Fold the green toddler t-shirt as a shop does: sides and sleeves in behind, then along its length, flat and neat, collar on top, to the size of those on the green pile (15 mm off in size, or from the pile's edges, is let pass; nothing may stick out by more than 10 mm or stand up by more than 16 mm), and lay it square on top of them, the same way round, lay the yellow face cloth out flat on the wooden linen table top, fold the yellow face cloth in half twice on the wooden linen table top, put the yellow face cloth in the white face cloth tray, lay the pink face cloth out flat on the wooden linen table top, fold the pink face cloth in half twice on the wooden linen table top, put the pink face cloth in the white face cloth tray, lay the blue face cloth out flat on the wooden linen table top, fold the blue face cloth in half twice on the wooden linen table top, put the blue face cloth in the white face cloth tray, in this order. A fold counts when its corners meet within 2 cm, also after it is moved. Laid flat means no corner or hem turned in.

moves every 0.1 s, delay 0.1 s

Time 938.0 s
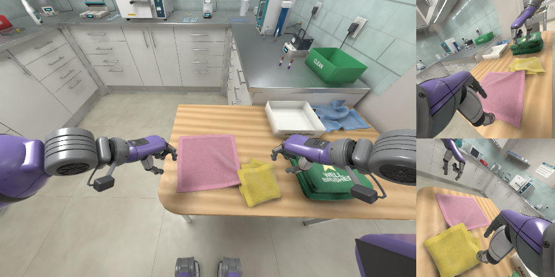C551 R550592300493599508436490576021t515521624i515572626m506544574r490540566e620531227 L462595302522598499436513424024t515480624i515425626m506457574r490460566e372541247 E500552

hold
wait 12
L506500506500499500500i500501500
L512500512500498501500
L517500517500497502500e512513526
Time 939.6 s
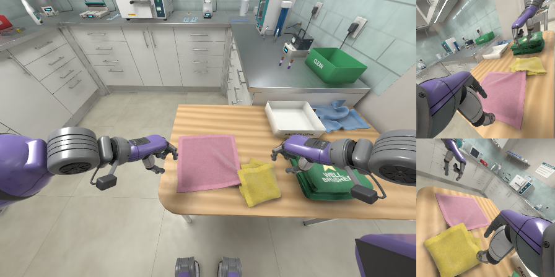C551 R550592300493599508436489576021t515521624i515572626m506544574r490540566e621531227 L464595303522598499437513424024t515480624i515426626m506457574r490460566e372542248 E500552

L519501519500497503500t500499500i500501500
L522502522500496503500
L523503523499496503500t500498500i500502500
L525503525500495503500t500496499i500505499m500500499r500500499
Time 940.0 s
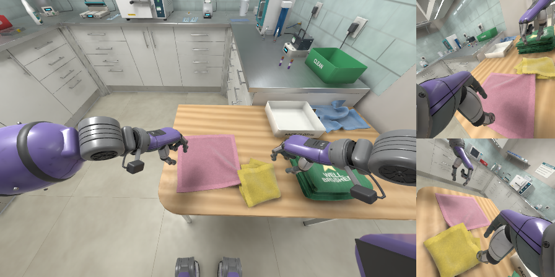C551 R550593300494599508436490576021t515521624i515572626m506544574r490540566e620531227 L472596311518598499440511421023t515480624i515427626m506457574r490460566e378548259 E500552

L526505526500495504500t500498500i500502500m500499500r499500500
L527506527500495504500t500497500i500504500r500500499
L526507527500495504500t500500501i499500500m500500501r500500501
L526508526500495504500
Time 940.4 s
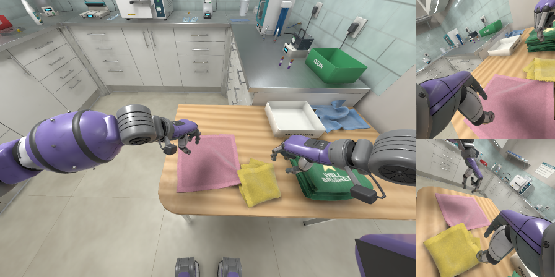C551 R550593300494599508436490576021t515521624i515572626m506544574r490540566e620531227 L482598322513599499445507417018t515476624i516431626m506456574r490460566e390555273 E500552

L526508527500495504500
L526509528500495504500e534505524
L527512529500495504500t500499499e536504523
L526515529501495503500
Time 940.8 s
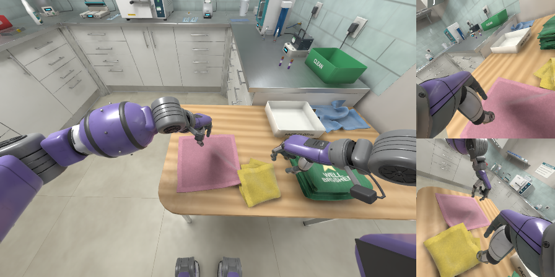C551 R550593301494599508436490576021t515521624i515572626m506544574r490540566e620531227 L492602333507600499451503413019t515477625i515430625m506457575r490460567e404559284 E500552

L526518528501496503500t500499500i500501500
L522520524501496503500
L518521519500497503500
L511522512500497503500
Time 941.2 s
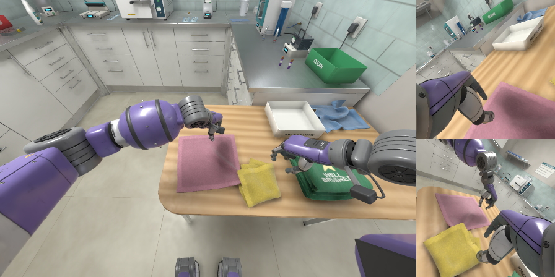C551 R550593301494599508436490576021t515521624i515572626m506544574r490540566e620531227 L502610344503600500456501410018t515476625i515431625m506457575r490460567e419562291 E500552

L505520506501498502500
L501519502
L500518500
L500512500
